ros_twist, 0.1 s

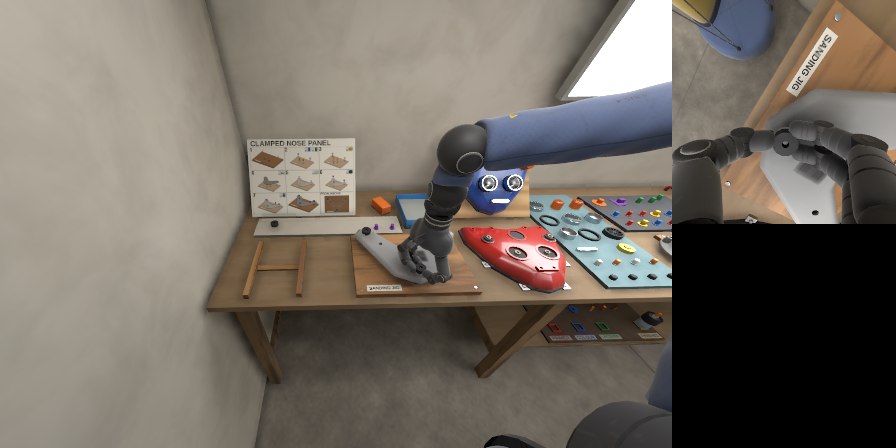R 527 -324 68, 0 0 -100, 93 37 0, 16, tips 0 -21 158, 15 15 159, -15 20 160. Base. Camera 139 -20 599, 76 -13 -64, -17 -99 0

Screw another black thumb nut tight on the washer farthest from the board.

twist: {linear: {x: -0.001, y: 0.016, z: -0.017}, angular: {x: 0.02, y: -0.01, z: 1.35}}
gripper: {position: 0.001}
thumb: {thumb_x: 0.000, thumb_y: 0.000, thumb_z: 0.000}
index: {index_x: 0.000, index_y: 0.000, index_z: 0.000}
middle: {middle_x: 0.000, middle_y: 0.000, middle_z: 0.000}
cmd_vel: {linear: {x: 0.000, y: 0.000}, angular: {z: 0.00}}
